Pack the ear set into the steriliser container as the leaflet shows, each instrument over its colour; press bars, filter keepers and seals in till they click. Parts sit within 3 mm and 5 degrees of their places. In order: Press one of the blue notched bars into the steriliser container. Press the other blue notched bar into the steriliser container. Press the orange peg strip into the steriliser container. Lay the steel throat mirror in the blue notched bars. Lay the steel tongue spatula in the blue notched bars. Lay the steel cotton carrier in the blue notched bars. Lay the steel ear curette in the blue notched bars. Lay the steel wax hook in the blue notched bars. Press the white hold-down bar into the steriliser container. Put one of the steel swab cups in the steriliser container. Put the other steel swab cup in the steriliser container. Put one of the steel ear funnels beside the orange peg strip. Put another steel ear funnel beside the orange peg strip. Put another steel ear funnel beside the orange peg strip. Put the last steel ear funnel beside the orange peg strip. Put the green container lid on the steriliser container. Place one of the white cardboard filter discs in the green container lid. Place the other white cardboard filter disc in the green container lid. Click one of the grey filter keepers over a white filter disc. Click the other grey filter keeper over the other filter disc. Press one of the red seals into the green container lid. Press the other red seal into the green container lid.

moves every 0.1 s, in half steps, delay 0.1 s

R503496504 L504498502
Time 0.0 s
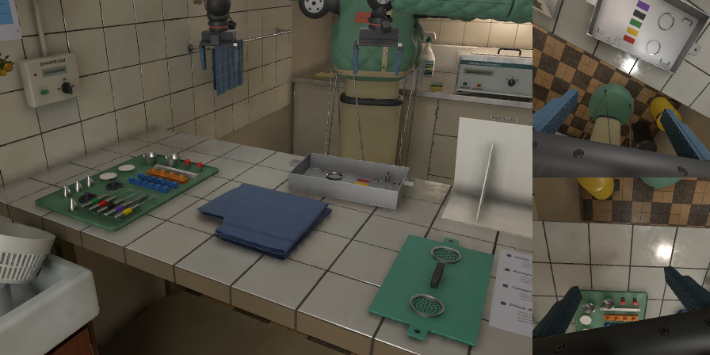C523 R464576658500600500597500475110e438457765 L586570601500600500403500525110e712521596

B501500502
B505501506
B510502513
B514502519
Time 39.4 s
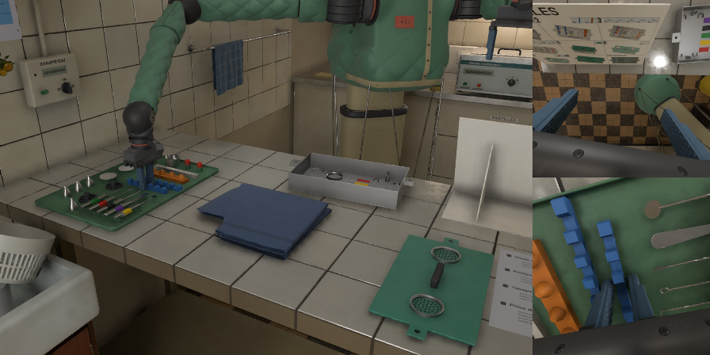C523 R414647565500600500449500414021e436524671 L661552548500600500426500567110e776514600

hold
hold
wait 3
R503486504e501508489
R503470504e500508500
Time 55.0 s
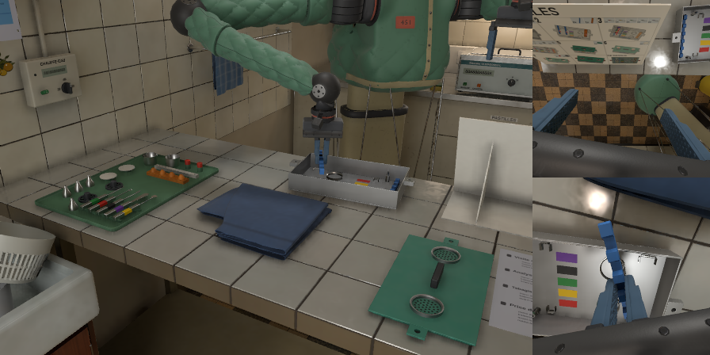C523 R547627564500600500400500510011e445528630 L661552548500600500426500567110e775514599

R625510497498534499500
R611510498501530498500
R594508501501526498500
R570506500498520499500
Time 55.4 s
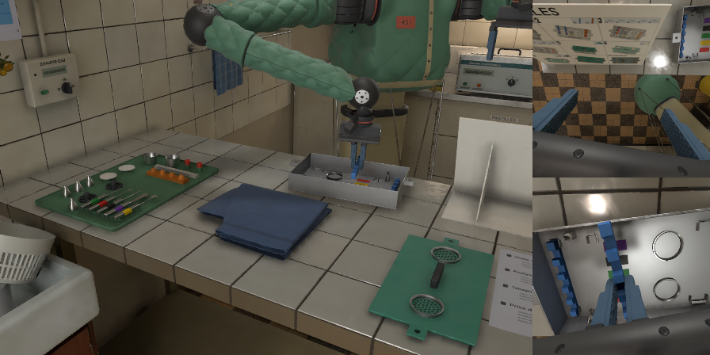C523 R572630563500600500406500533011e458532604 L661552548500600500426500567110e775514599

R547504501498512499500
R528500503500506500500
R514498503500504500500
hold
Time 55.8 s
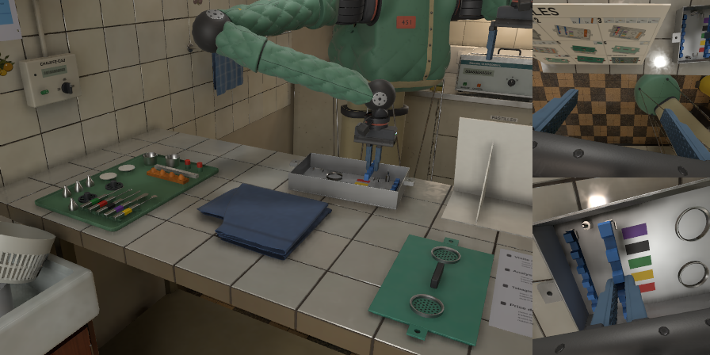C523 R581631563500600500409500541011e466536595 L661552548500600500426500567110e775514599

hold
hold
R501508503e508498488
R501520503
R502534501
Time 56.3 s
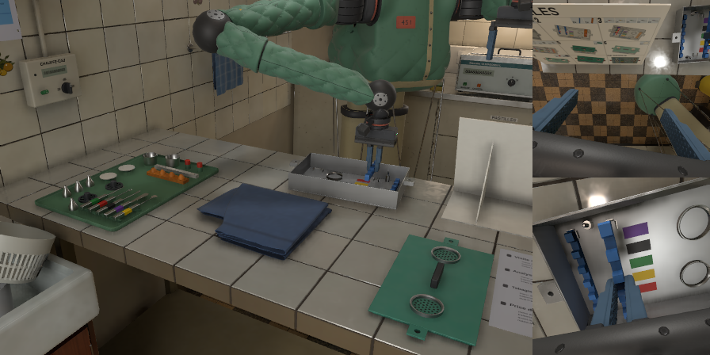C523 R581632563500600500409500542011e467536594 L661552548500600500426500567110e775514599

R501546503
R501544503
R503536504
R503526504
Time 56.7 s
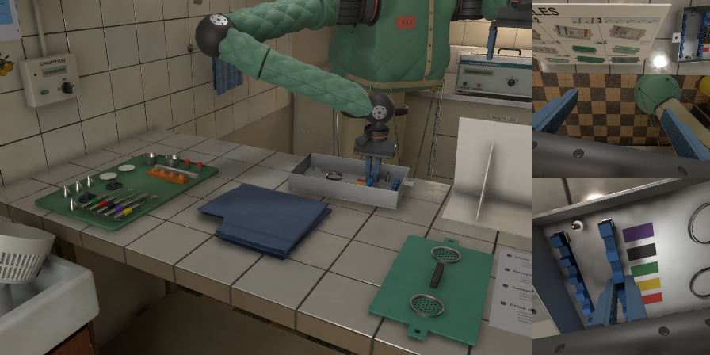C523 R581642562500600500409500542011e468539593 L661552548500600500426500567110e775514599

R501520503
R502516501
R501512503
R501512503
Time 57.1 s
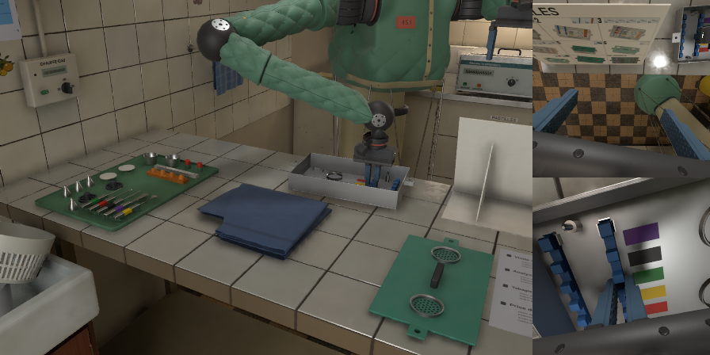C523 R581646563500600500409500542012e469542592 L661552548500600500426500567110e775514599

R501510503
R501504503
R501498503
Re507494490
